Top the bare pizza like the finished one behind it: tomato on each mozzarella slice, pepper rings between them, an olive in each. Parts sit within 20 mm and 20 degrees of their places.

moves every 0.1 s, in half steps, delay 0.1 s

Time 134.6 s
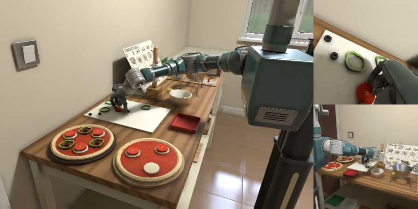C525 R457625495500600500424500565024t516520606i516574607m507543574r490540566l478539560e547567523

Rt500499500i500499500
Rt500502499i500497499m500500498r500500498l501501498
Rt500503499m500500497r500500497
Rt500504499i500496499m500500497l501501497
Rt501505499i501495499m500500497r500500497
Rm500500497r500500497l500500498
R501494496m500500497l500500498
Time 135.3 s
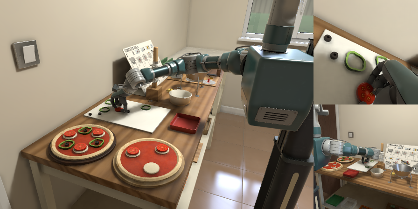C525 R457625495500600500424500565022t516521606i517572607m507544571r490540563l479540557e548567523

R501486496t500505499m500500497r500500497l500500498
R502474492500498500500t500506499i501495499m500500497l500501498
R506468485500496500500e501496502
R515464465500492500500m500500497r500501497l500501498
R525466442500490500500
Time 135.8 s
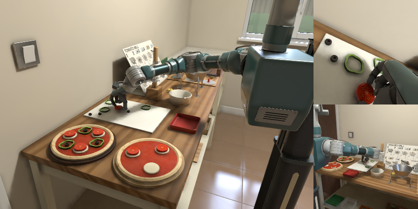C525 R458621494500600500423500564021t517522607i517571608m507544566r490540559l479541554e548566523

R533468420500484500500
R539474405500480500500i500495498m500501498r499501499l500501498
R541480397501478498500
R542482395501476498500
R542486395500474500500
